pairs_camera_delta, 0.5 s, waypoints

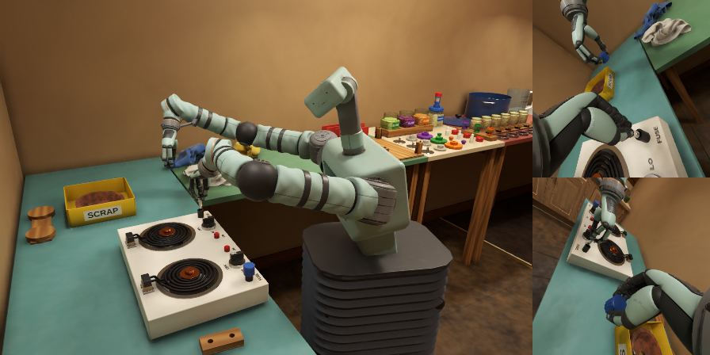R -333 -52 1406, -1 93 37, -14 36 -92, 20, tips 12 22 104, 20 55 105, 5 55 104. L -208 62 1267, -3 92 39, 79 26 -56, 0, tips 13 -31 104, 17 -41 105, 3 -46 106. Base. Camera 663, 1 -93 -37

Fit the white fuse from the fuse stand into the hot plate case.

R: position x=+0 y=+0 z=+0 rotation rx=+0.1 ry=+0.0 rz=+0.1 grip=-15 thumb thumb_x=+1 thumb_y=+16 thumb_z=-5 index index_x=-1 index_y=-8 index_z=-2 middle middle_x=+0 middle_y=-8 middle_z=-3 | L: position x=+0 y=+2 z=+0 rotation rx=+2.4 ry=-1.0 rz=+2.6 grip=-1 thumb thumb_x=-1 thumb_y=-5 thumb_z=-2 index index_x=+0 index_y=-3 index_z=+0 middle middle_x=+0 middle_y=+4 middle_z=-2 | base forward=+0 left=+0 turn_left=+0.0
